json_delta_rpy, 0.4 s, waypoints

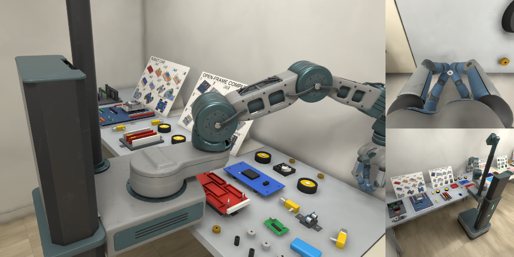R 710 -232 56, 6 0 -100, 65 76 4, 8, tips 0 -12 157, 13 0 157, 0 15 157, -14 0 157. Base. Camera -218 -577 558, 51 77 -39, 84 -53 5

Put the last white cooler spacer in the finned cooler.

{"arm": {"position": {"x": -60.2, "y": 26.5, "z": 29.7}, "rotation": {"roll": 0.0, "pitch": 1.5, "yaw": 2.3}, "grip": 0.00, "thumb": {"thumb_x": 0.0, "thumb_y": 8.9, "thumb_z": -4.8}, "index": {"index_x": -14.8, "index_y": 0.0, "index_z": -8.3}, "middle": {"middle_x": 0.0, "middle_y": -14.4, "middle_z": -7.9}, "ring": {"ring_x": 14.7, "ring_y": 0.0, "ring_z": -8.2}}}
